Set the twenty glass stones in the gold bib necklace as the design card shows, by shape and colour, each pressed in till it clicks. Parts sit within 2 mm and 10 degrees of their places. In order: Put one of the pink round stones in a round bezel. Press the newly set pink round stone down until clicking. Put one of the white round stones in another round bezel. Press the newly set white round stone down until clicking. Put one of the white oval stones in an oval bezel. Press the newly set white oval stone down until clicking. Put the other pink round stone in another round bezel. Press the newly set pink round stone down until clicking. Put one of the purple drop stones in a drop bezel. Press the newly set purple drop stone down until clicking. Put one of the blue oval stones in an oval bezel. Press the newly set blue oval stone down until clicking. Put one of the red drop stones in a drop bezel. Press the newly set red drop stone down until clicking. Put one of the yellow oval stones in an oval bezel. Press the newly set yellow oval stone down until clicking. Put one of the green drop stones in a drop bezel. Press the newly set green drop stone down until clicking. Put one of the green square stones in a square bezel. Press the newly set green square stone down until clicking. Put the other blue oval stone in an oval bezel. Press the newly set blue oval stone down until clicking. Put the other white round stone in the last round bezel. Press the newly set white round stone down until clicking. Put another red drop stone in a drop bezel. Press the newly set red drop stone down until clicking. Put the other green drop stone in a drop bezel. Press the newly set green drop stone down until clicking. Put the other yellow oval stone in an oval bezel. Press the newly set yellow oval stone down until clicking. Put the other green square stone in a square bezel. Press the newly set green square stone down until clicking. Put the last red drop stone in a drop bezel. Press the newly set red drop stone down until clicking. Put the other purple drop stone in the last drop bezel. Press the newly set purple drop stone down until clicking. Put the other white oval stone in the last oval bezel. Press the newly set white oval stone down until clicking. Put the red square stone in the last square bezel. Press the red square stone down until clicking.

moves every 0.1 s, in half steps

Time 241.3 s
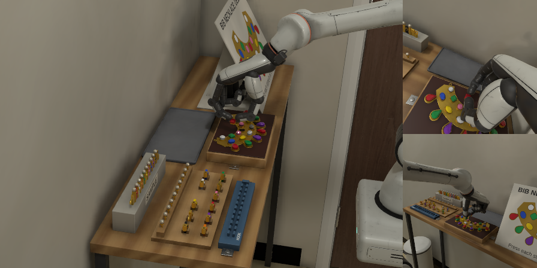C528 R531696641495599484404500529000t525551654i526580657m509563594r486559584l469558576e663611616

R533526517500474500500
R516520509500486500500
R507512501499496498500
R503506501
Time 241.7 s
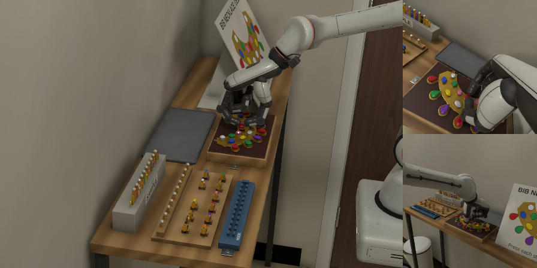C528 R535701643497598483401500516000t525551654i526580657m509563594r486559584l469558576e663611615

Ri500498500
Rm500500501r500500501l501499501
hold
Rt501503499m500500502
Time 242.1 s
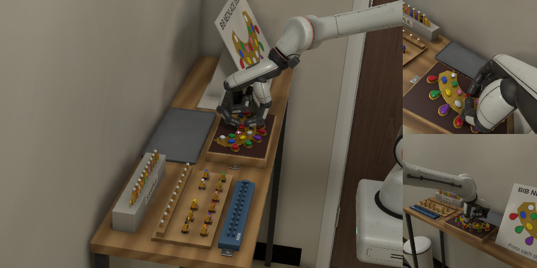C528 R535701643497598483401500516000t525551654i526580658m509563595r486559585l470557577e662611615

R500500500l500500501
R499502498
hold
hold
